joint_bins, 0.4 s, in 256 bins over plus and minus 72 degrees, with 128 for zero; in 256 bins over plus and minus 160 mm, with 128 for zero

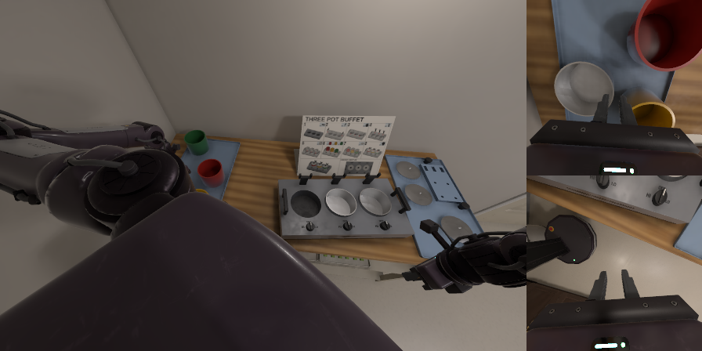R joints 99 45 -114 109 -72 0 87, 437 -188 217, 0 0 -100, 92 -39 0, 26. L joints 86 124 -122 100 -54 -3 -78, 127 591 112, 0 0 -100, 61 -79 0, 18. Torso joints 924. Base. Head 47 55. Camera 103 55 764, 39 41 -82, 73 -69 0

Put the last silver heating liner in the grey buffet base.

128 128 128 128 128 128 128 61 128 127 125 126 131 129 127 43 128 128 128 128 128 128
